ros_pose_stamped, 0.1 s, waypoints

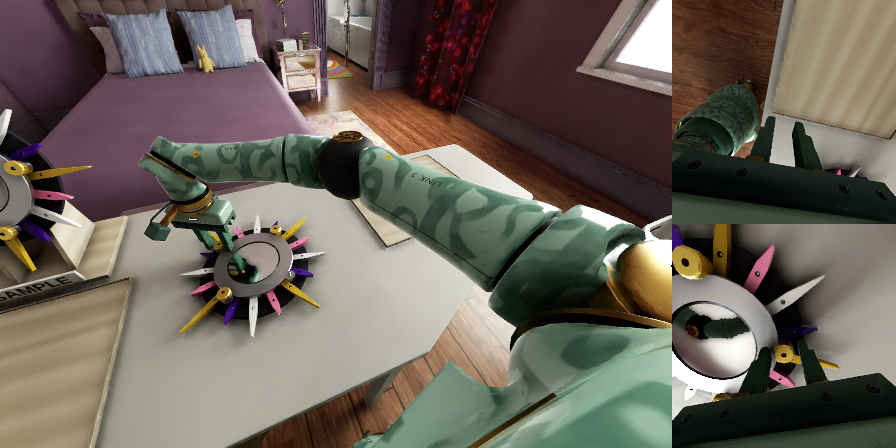R 645 -43 43, 0 -1 -100, 70 72 0, 36. L 414 277 163, -1 0 -100, 96 -27 -1, 24. Base. Head -37 46. Camera 210 -48 468, 55 -42 -72, -60 -80 0
right_pose: {position: {x: 0.6445, y: -0.0431, z: 0.0430}, orientation: {x: 0.376, y: 0.927, z: -0.002, w: 0.003}}
right_gripper: {position: 0.0358}
left_pose: {position: {x: 0.4144, y: 0.2766, z: 0.1628}, orientation: {x: -0.796, y: -0.605, z: 0.005, w: 0.004}}
left_gripper: {position: 0.0242}
base: {forward: 0.0000, left: 0.0000, turn_left: 0.000}
head: {pan: -0.645, tilt: 0.804}

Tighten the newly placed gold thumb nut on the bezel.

right_pose: {position: {x: 0.6446, y: -0.0435, z: 0.0432}, orientation: {x: 0.375, y: 0.927, z: -0.001, w: 0.002}}
left_pose: {position: {x: 0.4145, y: 0.2763, z: 0.1632}, orientation: {x: -0.796, y: -0.606, z: 0.002, w: 0.003}}
head: {pan: -0.632, tilt: 0.804}
